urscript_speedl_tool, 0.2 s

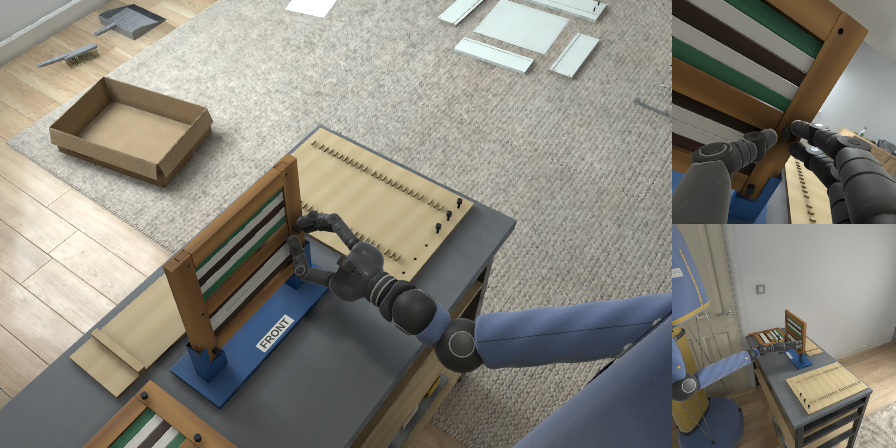R -85 999 821, -74 2 67, 60 -42 68, 15, tips 0 -20 176, 15 18 178, -15 17 178. Base. Camera 1189, -2 76 65, 100 2 0

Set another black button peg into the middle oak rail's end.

speedl(in_tool([-0.001, 0.000, -0.014, 0.00, 0.00, 0.00]), a=5)
rq_move(227)
set_thumb([0.000, 0.000, 0.000])
set_index([0.000, 0.000, 0.000])
set_middle([0.000, 0.000, 0.000])
set_base([0.000, 0.000, 0.00])
